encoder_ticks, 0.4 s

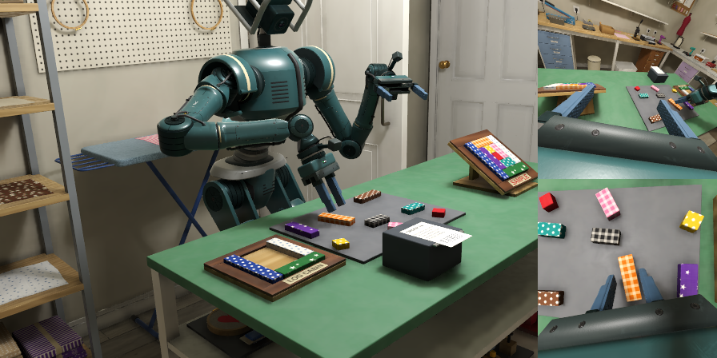R joints 48 67 -59 121 -126 71 47, 462 -285 55, 45 5 -89, 9 -100 -1, 40. L joints 14 20 11 144 -125 83 -2, 429 178 260, 78 -56 -28, -58 -82 5, 110. Torso joints 391. Base. Camera 1146 -1352 481, -62 74 -27, 78 63 -5
2592,2816,1382,3424,610,2857,2585,40,2210,2276,2176,3684,621,2992,2027,110,391,0,0,2048

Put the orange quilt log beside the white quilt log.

2565,2810,1369,3404,582,2821,2579,40,2210,2276,2176,3684,621,2992,2027,110,391,0,0,2048
